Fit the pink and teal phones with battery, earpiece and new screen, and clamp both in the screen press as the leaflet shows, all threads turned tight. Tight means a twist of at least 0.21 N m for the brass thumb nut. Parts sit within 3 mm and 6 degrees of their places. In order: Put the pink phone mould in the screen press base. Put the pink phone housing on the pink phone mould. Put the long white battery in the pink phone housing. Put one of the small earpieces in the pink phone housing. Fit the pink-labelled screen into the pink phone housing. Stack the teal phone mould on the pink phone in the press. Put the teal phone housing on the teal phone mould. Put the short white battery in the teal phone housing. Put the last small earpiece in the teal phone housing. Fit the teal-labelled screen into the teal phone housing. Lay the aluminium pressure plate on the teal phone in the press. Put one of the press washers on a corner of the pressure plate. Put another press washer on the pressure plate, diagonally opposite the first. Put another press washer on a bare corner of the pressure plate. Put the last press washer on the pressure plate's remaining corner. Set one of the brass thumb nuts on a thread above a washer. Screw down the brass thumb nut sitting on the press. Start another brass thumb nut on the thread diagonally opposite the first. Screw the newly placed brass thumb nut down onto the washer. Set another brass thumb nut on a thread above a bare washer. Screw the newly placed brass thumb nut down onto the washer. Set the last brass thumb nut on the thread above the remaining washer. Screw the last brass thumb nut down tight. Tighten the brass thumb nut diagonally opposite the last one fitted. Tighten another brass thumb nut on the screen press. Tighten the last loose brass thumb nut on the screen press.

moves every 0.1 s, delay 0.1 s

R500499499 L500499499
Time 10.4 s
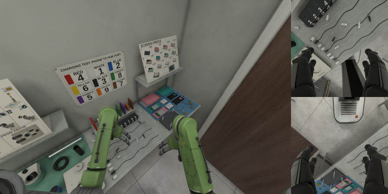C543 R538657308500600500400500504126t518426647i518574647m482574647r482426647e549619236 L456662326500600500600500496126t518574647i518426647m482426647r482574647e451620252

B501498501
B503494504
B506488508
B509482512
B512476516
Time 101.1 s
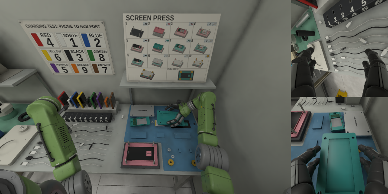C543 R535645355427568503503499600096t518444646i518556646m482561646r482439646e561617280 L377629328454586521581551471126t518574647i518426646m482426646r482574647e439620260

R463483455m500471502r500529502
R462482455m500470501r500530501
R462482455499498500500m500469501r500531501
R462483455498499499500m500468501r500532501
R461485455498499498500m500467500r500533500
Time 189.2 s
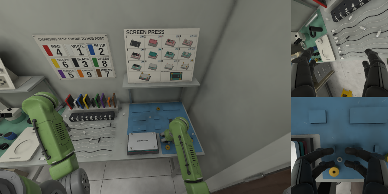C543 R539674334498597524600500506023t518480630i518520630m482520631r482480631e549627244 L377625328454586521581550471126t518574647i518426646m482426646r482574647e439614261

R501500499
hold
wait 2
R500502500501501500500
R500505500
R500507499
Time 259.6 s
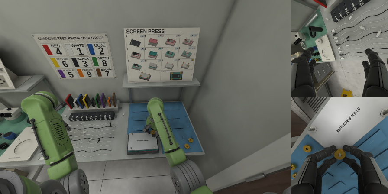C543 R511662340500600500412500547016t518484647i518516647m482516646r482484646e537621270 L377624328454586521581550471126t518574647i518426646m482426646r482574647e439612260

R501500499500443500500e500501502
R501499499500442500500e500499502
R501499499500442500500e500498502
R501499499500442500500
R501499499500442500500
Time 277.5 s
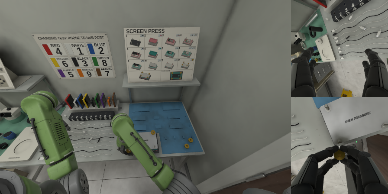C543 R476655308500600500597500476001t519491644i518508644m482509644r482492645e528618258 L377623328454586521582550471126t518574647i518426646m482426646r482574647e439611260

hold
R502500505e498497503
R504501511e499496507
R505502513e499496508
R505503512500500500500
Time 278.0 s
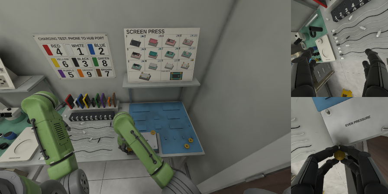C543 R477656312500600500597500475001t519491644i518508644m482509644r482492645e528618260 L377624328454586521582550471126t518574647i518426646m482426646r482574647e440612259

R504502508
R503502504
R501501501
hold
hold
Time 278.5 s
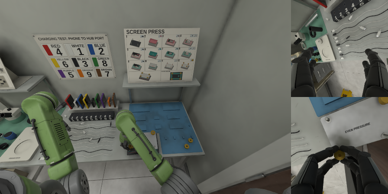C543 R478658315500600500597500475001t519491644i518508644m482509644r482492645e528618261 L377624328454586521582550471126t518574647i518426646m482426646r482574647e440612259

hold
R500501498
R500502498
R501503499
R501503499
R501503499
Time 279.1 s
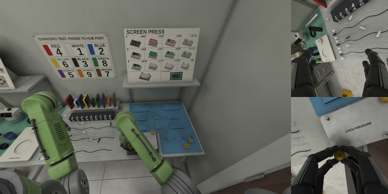C543 R478659315500600500597500475001t519491644i518508644m482509644r482492645e528619261 L377624328454586521582550471126t518574647i518426646m482426646r482574647e440612259

R501504499
R501505499
R501506499
R501507499
hold
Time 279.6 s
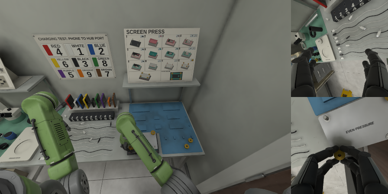C543 R478662315500600500597500475001t519491644i518508644m482509644r482492645e528621260 L377624328454586521582550471126t518574647i518426646m482426646r482574647e440612259

hold
Rt500503499i500493498m500493498r500508497
Ri500494498m500494498
Rt500504499i500492497m500491497r500510496
R501501498500501500500t500505498i500490496m500490496r500511495
R500501498500503500500
R500501499500507500500
R500501499500514500500
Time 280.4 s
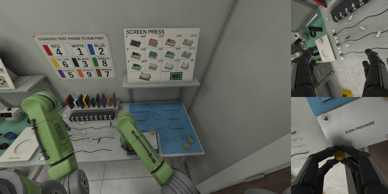C543 R478662315500600500596500472000t519492644i518508644m482508644r482493644e528621260 L377624328454586521582550471126t518574647i518426646m482426646r482574647e439612259

R501501498500532500500
R501501498500549500500
R500501499500558500500t499506498i500490496m500489496r500512495
R500501499500560500500
R500500498500560500500
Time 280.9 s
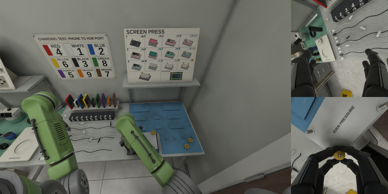C543 R478662315500600500552500415000t519493644i518508644m482508644r482493644e529617260 L377624328454586521582550471126t518574647i518426646m482426646r482574647e439612259

R500501498500560500500t500507498i500489496m500489495r500513495
R500501499500560500500e501496499
R500501499500560500500e500502500
R500501499500560500500t499505497i500491496m500491496r500511495
R500501499500560500500t499503498i500494497m500493497r500509496e501499499
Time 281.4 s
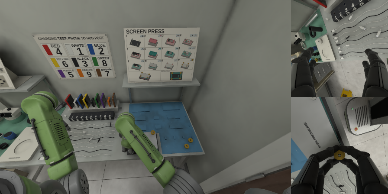C543 R478661315500600500449500414000t519493645i518507644m482508644r482493645e529613259 L377623328454586521582550471126t518574647i518426646m482426646r482574647e439612260

R500501499500560500500t499502499i500496499m500496499r500506498e500504500 Le500500501
R501501499500560500500t499502499i500497499
R501501499500560500500t499504498i500495498m500494497r500509496e500500500 Le500498500
R500501499500559500500m500493497r500509496e500502500
R500501499500560501500t500504499e500502500
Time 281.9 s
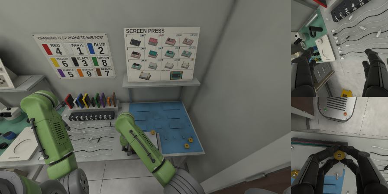C543 R478661315500600500400500504000t519492645i518508644m482508645r482492645e529613259 L377623328454586521582550471126t518574647i518426646m482426646r482574647e439611260

R501501498500560501500t500505498i500494497r500509496e500501500
R501501498500560500500i500493497m500491496r500511495e500502500
R500501499500560500500r500510496
R500501499500560500500t499504499i500493498m500492497r500509497e500501500 Le500499500
R500501498500560501500i500494498e500504500
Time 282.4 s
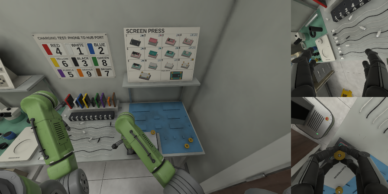C543 R478661315500600500456500590000t519492645i518507644m482508645r482492645e529613259 L377623328454586521581550471126t518574647i518426646m482426646r482574647e439611259

R500501498500560500500t499503499m500493497e500502500
R500501499500560500500t500502499i500495498m500494498r500507497e500501500
R500502499500560500500t500500499i500497499m500496498r500504498e500502500
R500501499500560500500t500499500i500499500m500498499r500502499
R500501499500559500500i499500500e501497499
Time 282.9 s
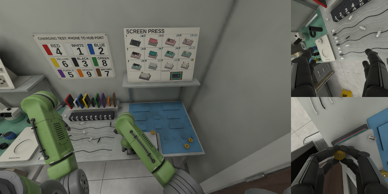C543 R478662315500600500559500581000t519492645i518508645m482509645r482493645e529613259 L377623328454586521581550471126t518574647i518426646m482426646r482574647e439611260

R501501499500556500500t499502500i500496499m500494498r500505498e501500499
R501501499500536500500t499505498i500492497m500489496r500509496
R501501499500514500500t500506498r500510496
Rt500505498m500491496
Rt500503499i500494498m500493497r500508497
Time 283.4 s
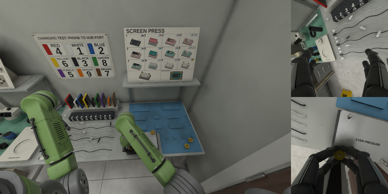C543 R478661315500600500595500530000t519493645i518508645m482509645r482493645e529612259 L377623328454586521582550471126t518574647i518426646m482426646r482574647e439611260

Rt500502499i500496498m500495498r500505498
Rt500501500i500498500m500498500r500502500
R500501499500498500500t500499500i500501500m500501500r500499500
R500501499500493500500i500501500m500501500r500499500
R501502499500485500500t500498500i500502500m500501500r500498500
R501501499500469500500t500497500i500502500m500502500r500497500
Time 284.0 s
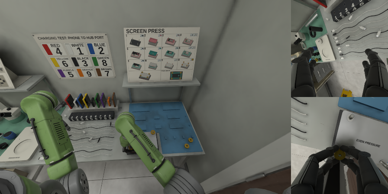C543 R478661315500600500592500540003t519491645i518511645m482510645r482491645e529612259 L377623328454586521582550471126t518574647i518426646m482426646r482574647e439611260

R501501499500452500500t500496500i500502500m500504500r500497500e499512501 Le500499500
R501500499500444500500i500502500
R501500499500442500500t499497500m500504500
R500500499500442500500t500499500i500500499
R500499499500442501500t500501500m500499500
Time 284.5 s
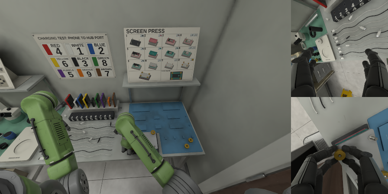C543 R478662315501600500519500598011t519487645i518514645m482514645r482488646e529618260 L377623328454586521582550471126t518574647i518426646m482426646r482574647e440611259

R501498499500443501500t500501500i500499500
R501499499500443500500i500499500
R501499500500443500500e499503501
R500500500500442500500m500499500e499500501
R500499499500442500500m500499500r500501499e500499500
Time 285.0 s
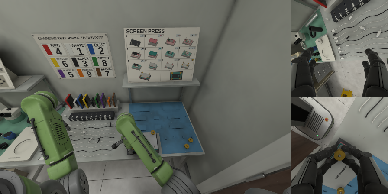C543 R478662315500600500425500566009t519488645i518513645m482513645r482487646e528621260 L377624328454586521582550471126t518574647i518426646m482426646r482574647e439611259

R501499498500443500500e500499500
R501499499500442500500r500502499e500500501
R501500499500443500500e499500501
R500499499500443500500e500500500
R501499499500442500500r500502500e500499500
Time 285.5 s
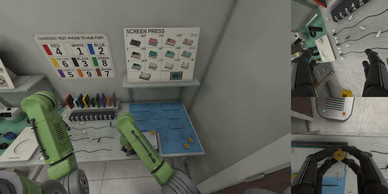C543 R478662315500600500405500468009t519488645i518513645m482512645r482487645e528620260 L377624328454586521582550471126t518574647i518426646m482426646r482574647e440611259

R501499499500442500500
R501500499500442500500e500501501
R500500499500443500500r500502499e500499500 Le499504503
R501499499500443500500e501498499
R501499499500443500500r500501500e500500500
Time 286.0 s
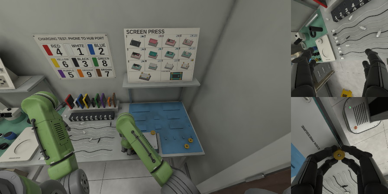C543 R478662315500600500481500402009t519488645i518513645m482512645r482488645e528620260 L377624328454586521581550471126t518574647i518426646m482426646r482574647e439612260

R501499499500442500500e500500500
R501499499500442500500e500501500
R501499499500442501500r500500499e501500499
R500499499500443501500i500499500r500500499
R501499499500442500500
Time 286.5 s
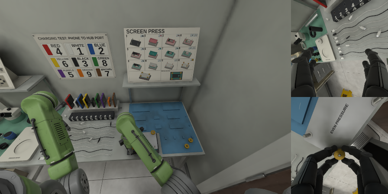C543 R478662315500600499576500434009t519488645i518513645m482512645r482488645e528621261 L377624328454586521581550471126t518574647i518426646m482426646r482574647e439612260

R501500499501442500500
R500500499500447501500
R500499499500466500500
R501499499500487500500
hold
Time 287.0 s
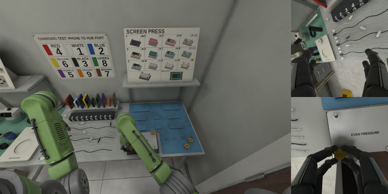C543 R478662315500600500600500502009t519488645i518513645m482512645r482488645e527624261 L377624328454586521582550471126t518574647i518426646m482426646r482574647e439612260

Ri500498499
Rt499499501i500500501m500501501r500499502
R500499499500501500500r500499501
R500499499500503500500t500502500i500495499m500495499r500504499
R501499499500507500500t500504499i500494498m500494498r500506498
R501500499500514500500t500505498i500492497m500492497r500507497
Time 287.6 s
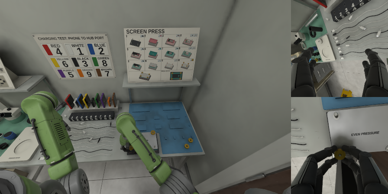C543 R478662315500600500600500496007t519489646i518512646m482511645r482490645e527624261 L377624328454586521582550471126t518574647i518426646m482426646r482574647e439612260

R501500499501531500500i500494498m500495498r500504499
R501499499501548500500i500494497m500493497r500505498
R501499499500556500500t500504499i500492497m500492497r500506498
R500499499500557500500t500506497i500491496m500490496r500508496
R500499499500558500500t500507497i500490496m500489496r500509496
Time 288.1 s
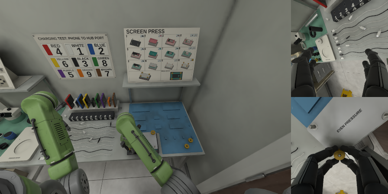C543 R478662315500600500566499425003t519490645i518509645m482509645r482491644e528619260 L377624328454586521582550471126t518574647i518426646m482426646r482574647e439612260

R500499499501557500500t500508496i500489495m500488495r500511495
R501499499501557500500t500507497m500489495r500510496
R501499499500557500500t500508497i500487495m500488495r500511496
R501499499500557501500
R501499499500558500500e501496500
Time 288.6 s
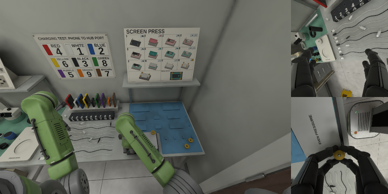C543 R478662315500600500468500405001t519491645i518508645m482508645r482493644e530614259 L377624328454586521582550471126t518574647i518426646m482426646r482574647e439612260

R501499499500558500500e499502501
R501499499500557500500e499501501
R501499499500557500500t499506498i500490496m500490496r500510496e500499500
R501499499500557500500t499505498i500491496m500491496r500508496e500499501
R501499499500558500500t499504499i500492497m500492497r500507497e500500500
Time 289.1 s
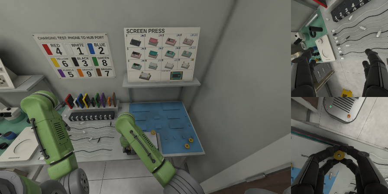C543 R478662315500600500402500480000t520493645i518507645m482507645r482493644e529613259 L377623328454586521582550471126t518574647i518426646m482426646r482574647e439612260

R501499498500558500500t499503499i500494498m500494498r500506498e500500500
R501499498500558500500t499502500i500496499m500496499r500504499e500500500
R501500498500557500500t499501500i500497499m500497499r500503500e500500500
R501500498500557500500t499500500i500498499m500498499r500502500e500501500
R501500498500558500500i500499500m500499500r500501500e500501500
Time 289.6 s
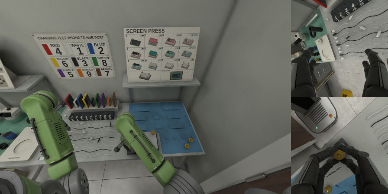C543 R478661315500600500434500575000t519492646i518508646m482509646r482492646e529613259 L377623328454586521581550471126t518574647i518426646m482426646r482574647e439612260

R501500498500558500500t499499500i500499500m500499500r500499500e500500500
R500500498500557500500i500499500m500499500e500500500
R500500498500557501500e500501500
R500500498500558501500i500499500e501500499
R500500498500558500500e500500500
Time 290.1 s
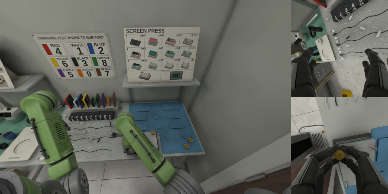C543 R478661315500600500532500595002t519491646i518509646m482510646r482492645e529613259 L377623328454586521581550471126t518574647i518426646m482426646r482574647e439612260

R500500498500557500500t499500501m500499500r500499501
R500500498500557500500e500500500 Le500499500
R500500498500554500500i500500499
R500500498500535500500
Rt499499500
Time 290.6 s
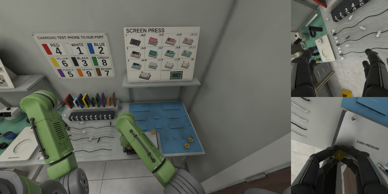C543 R478661315500600500595500532002t519492646i518510646m482510647r482492646e529611259 L377623328454586521582550471126t518574647i518426646m482426646r482574647e439611260

Ri500499500
hold
Ri500499500
R500500499500499500500t499498500i500501500m500501500r500497500
R500500499500497500500t499495501i500504500m500504500r500494501
R500500499500492500500t499493501i500506500m500506500r500492501
R500500499500485500500t499494500r500493501
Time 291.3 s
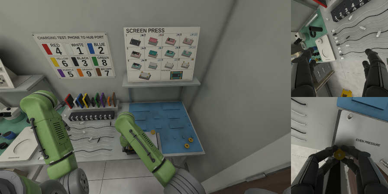C543 R478661315500600500594500535009t518487647i518513646m482513646r482488646e529611259 L377623328454586521582550471126t518574647i518426646m482426646r482574647e439611260

R501500499500469500500i500505500m500504500r500495500e500510500 Le500499500
R502500499500453501500t500499500i500502500m500502500r500498500
R501499499500445501500
R501499499500443500500
R500499499500442500500e498512502 Le500499500
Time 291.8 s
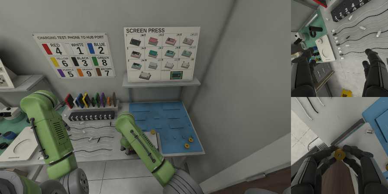C543 R478661315500600500539500592016t518484647i518517646m482517647r482483647e529616260 L377623328454586521581550471126t518574647i518426646m482426646r482574647e439611260

R501500499500442500500m500499500
R501499499500443500500
R501499499500443500500r500501500
R501499499500443500500e500502502
R501500499500443500500e500498500
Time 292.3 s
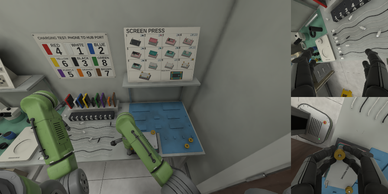C543 R478661315500600500440500580016t518484647i518517646m482516646r482484647e528621260 L377623328454586521582550471126t518574647i518426646m482426646r482574647e439611259

R501500499500443500500e500498501
R501500499500443500500e500500502
R501499500500442500500e500500502
R501499500500442500500e500499501
R501499499500442500500e500499500
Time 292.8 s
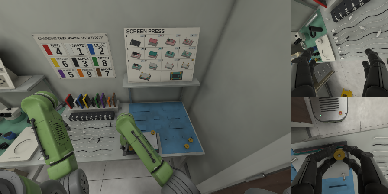C543 R478662315500600500401500488016t518484647i518517646m482516646r482484647e528621260 L377624328454586521582550471126t518574647i518426646m482426646r482574647e440612259

R501499498500443500500
R500499499500443500500e499501502
R500499499500443500500e500498500 Le500500500
R501500499500443500500e500498501
R501500499500443500500e500501501
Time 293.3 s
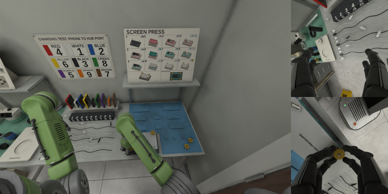C543 R478663315500600500461500408016t518484647i518517646m482516646r482484647e528621260 L377624328454586521581550471126t518574647i518426646m482426646r482574647e440612259

R501499499500442500500e500501501
R501499499500442500500e500500501
R501499499500443500500e500500501
R501499499500443500500e500500501
R501499499500442501500e500501501
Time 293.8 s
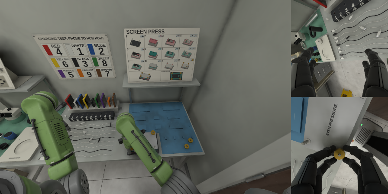C543 R478662315501600500560499420016t518484647i518517646m482516646r482484647e528621261 L377624328454586521582550471126t518574647i518426646m482426646r482574647e440612259

R501499499500443501500
R501500499500443500500
R501499499500446500500
R500499499500465500500
hold
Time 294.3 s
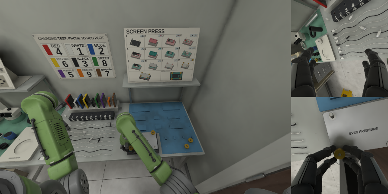C543 R478662315500600499600500500016t518484647i518517646m482516646r482484647e527624261 L377624328454586521582550471126t518574647i518426646m482426646r482574647e439612259

hold
hold
Rt500505500i500496500m500495500r500505500
R501500499501503500500
R501500499501508500500i500496500m500496500r500504500
R501499499500515500500t500502499i500497499m500497499r500503499
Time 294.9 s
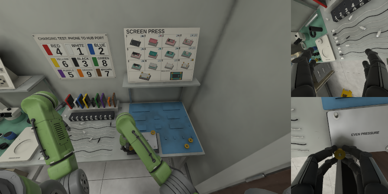C543 R478662315501600500600500496009t518488647i518513646m482512647r482488647e527624261 L377624328454586521582550471126t518574647i518426646m482426646r482574647e439612259

R501499499500531501500t500506497i500492497m500491496r500508496
R501500499500547501500t500507497i500491496m500490496r500509496
R501499499500555500500m500490496r500508497
R501499499500557500500t500508497i500490496m500489495r500509496
R501499499500558500500i500489496m500488495r500510496
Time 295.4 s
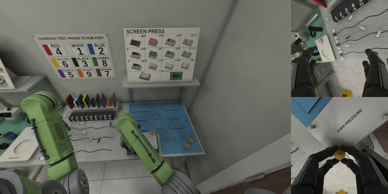C543 R478662315500600500566500425003t519491646i518510645m482509645r482492645e528619260 L377624328454586521582550471126t518574647i518426646m482426646r482574647e439612259

R501499499500558500500
R501499499500557500500i500491496m500490496
R501499499500557500500t500506497i500493497m500492497r500507497
R501499499500557500500t499505498i500495498m500494498r500505498e500494499
R501499498500558500500t499504499i500496499m500495498r500504499
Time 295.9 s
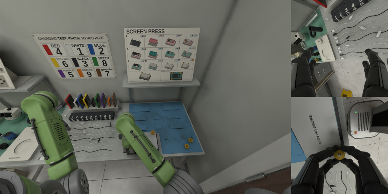C543 R478662315500600500468500405002t519491646i518509645m482508646r482493645e529614259 L377624328454586521582550471126t518574647i518426646m482426646r482574647e439612259

R500499498500557500500t499503499i500497499m500496498r500503499e500499499
R500499498500557500500i500497499m500497499r500503499e499500501
R501499499500557500500t500503499i500499499m500498499r500502499e499501501
R501499499500558500500t500502499i501500500m500499500r500501500e499502501 Le500499500
R500499498500558500500i500501500m500499500r501500500
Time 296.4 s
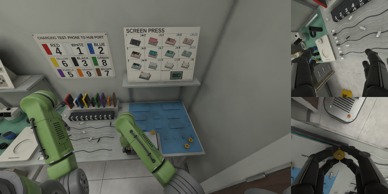C543 R478661315500600500402500480004t519490646i518511646m482509646r482491646e529613259 L377623328454586521581550471126t518574647i518426646m482426646r482574647e439611259

R500500498500557500500t499501500m501500500r500499500e500500500 Le500499500
R501500498500557500500e500502500
R501500498500558500500e500501500
R500500498500558500500i500501500e500500500
R500500499500557500500t500501499e500500500
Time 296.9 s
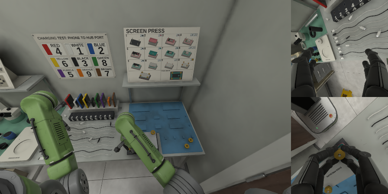C543 R478662315501600500434501575006t518490647i518511646m482510646r482491646e529613259 L377623328454586521582550471126t518574647i518426646m482426646r482574647e439611259

R500499499500557501500r500499501e500500500
R500499499501558501500e500500500
R500500499501558500500t500503499i500497499m500496498r500502499e500501500
R500500499500557500500t500505498i500494498m500493497r500506498e500500500
R500499499500557500500t500506498i500493498m500492497e500500501
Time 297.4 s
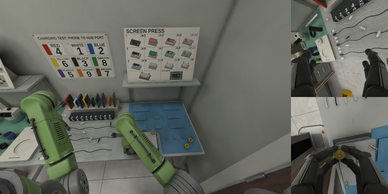C543 R478662315500600500532500595005t518490646i518511645m482510646r482491645e529613259 L377623328454586521582550471126t518574647i518426646m482426646r482574647e439611260

R500499499500558500500
R500499499500558500500t500504499i500495499m500494498e500499500 Le500499500
R501499499501554500500t500502499i500497499m500496498r500502499
R501499499501534500500t499501499i500498499m500497498r500501499
R501500499500513500500i500499499m500498499r501500500
